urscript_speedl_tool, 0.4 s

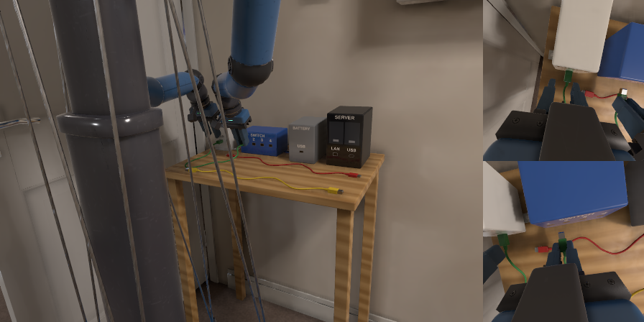R -14 305 1169, 21 91 35, 86 -1 -51, 15. L -125 290 1253, 21 91 35, 86 0 -51, 33. Base. Camera 369, -2 31 95, 100 6 0

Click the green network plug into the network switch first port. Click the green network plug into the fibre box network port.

speedl(in_tool([0.026, -0.043, 0.041, 0.01, 0.00, 0.01]), a=5) # right
rq_move(255) # right
speedl(in_tool([-0.025, -0.059, -0.066, 0.00, 0.00, 0.00]), a=5) # left
rq_move(167) # left
set_base([0.000, 0.000, 0.000])
